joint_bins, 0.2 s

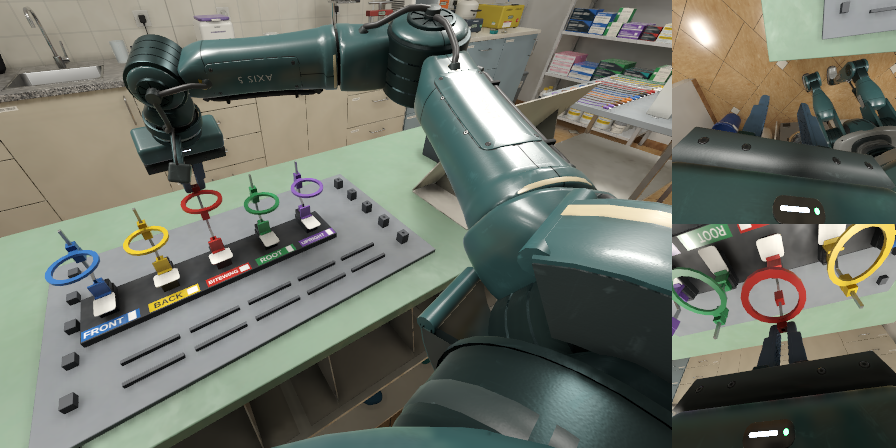R joints 111 35 -106 90 -95 76 -114, 582 -177 187, 40 -7 -91, 17 98 0, 11. L joints 119 66 -93 118 112 -105 25, 360 280 249, 0 0 -100, -50 -87 0, 40. Torso joints 367. Base. Head -43 40. Camera 91 -58 464, 56 -52 -64, -68 -73 0

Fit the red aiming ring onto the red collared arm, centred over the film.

125 128 127 130 125 126 130 1 128 128 128 128 128 128 128 93 128 128 128 128 128 128
